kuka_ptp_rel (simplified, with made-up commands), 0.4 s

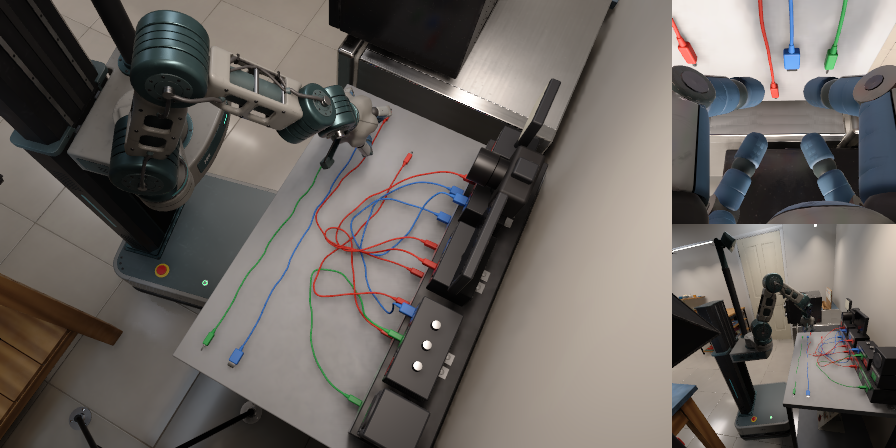R joints 55 -74 18 119 -29 21 -86, 489 143 114, 13 53 -84, -54 75 38, 49, tips 0 -34 157, 34 0 157, 0 34 157, -34 0 158. Torso joints 563. Base. Camera 588 -470 1035, -9 37 -93, 96 27 2

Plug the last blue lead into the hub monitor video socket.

PTP_REL {A1 -1.18, A2 -0.06, A3 0.87, A4 -0.76, A5 -0.33, A6 0.99, A7 -1.49}
GRIP(49.1)
